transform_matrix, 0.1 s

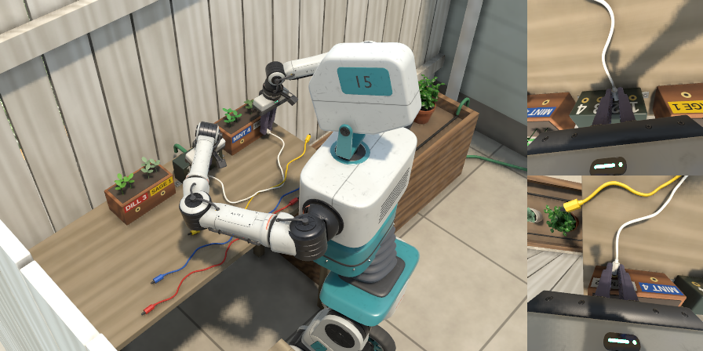R 535 -299 45, 15 2 -99, 21 98 5, 14. L 594 -9 47, 31 -18 -93, 21 97 -12, 14. Base. Camera -406 1078 1511, 40 -57 -71, -83 -56 -2
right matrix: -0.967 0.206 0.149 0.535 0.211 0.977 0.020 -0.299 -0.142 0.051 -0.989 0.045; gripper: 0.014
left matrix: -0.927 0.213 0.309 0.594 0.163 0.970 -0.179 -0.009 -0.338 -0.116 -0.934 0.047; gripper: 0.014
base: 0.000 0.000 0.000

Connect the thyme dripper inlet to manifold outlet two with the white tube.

right matrix: -0.958 0.208 0.196 0.554 0.214 0.977 0.010 -0.304 -0.190 0.052 -0.981 0.046; gripper: 0.000
left matrix: -0.930 0.211 0.301 0.591 0.164 0.971 -0.175 -0.008 -0.329 -0.113 -0.937 0.048; gripper: 0.000
